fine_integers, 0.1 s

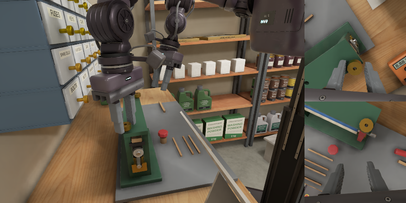R 492 -71 196, 32 12 -94, 50 -87 6, 39. L 616 151 184, 0 0 -100, 64 77 0, 32. Base. Camera 596 495 371, -12 -92 -38, -99 16 -7
49206,-7125,19595,-29560,-8050,-5430,3920,61575,15125,18444,10672,29537,18,3229,0,0,0

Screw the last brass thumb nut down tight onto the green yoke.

49218,-7129,19585,-29566,-8053,-5425,3920,61577,15110,18375,10783,29505,16,2829,5,-7,4
